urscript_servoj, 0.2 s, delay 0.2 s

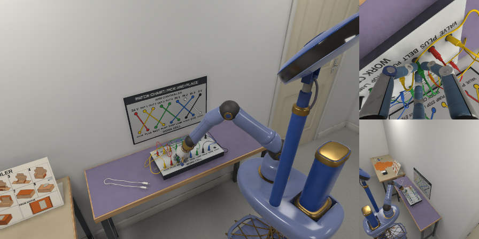R joints -44 44 -9 104 -51 10 68, 550 303 79, 48 9 -87, 81 32 48, 9, tips 0 -12 145, 12 6 146, -12 5 146. Torso joints 594. Base. Camera -402 878 1157, 69 -44 -57, -57 -82 -6
servoj([-0.7672, 0.7707, -0.1495, 1.8119, -0.8900, 0.1726, 1.1807])
rq_move(238)
set_thumb([0.000, -0.012, 0.145])
set_index([0.012, 0.006, 0.146])
set_middle([-0.012, 0.005, 0.146])
set_torso([0.594])
set_base([0.000, 0.000, 0.0000])

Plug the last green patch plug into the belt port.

servoj([-0.7724, 0.7780, -0.1559, 1.8099, -0.8907, 0.1667, 1.1857])
rq_move(255)
set_thumb([0.000, -0.007, 0.143])
set_index([0.000, 0.000, 0.140])
set_middle([-0.001, 0.001, 0.140])
set_base([0.000, 0.000, 0.0002])
